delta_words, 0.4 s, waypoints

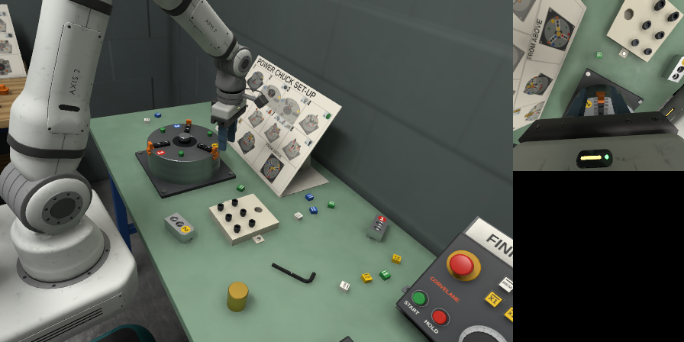R -23 476 797, 1 100 0, -38 0 -92, 42. Base. Camera 1474, 7 58 81, 99 -12 0

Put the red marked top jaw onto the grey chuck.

R right 145 down 15 near 52 ccw 27 open 9 B500500500
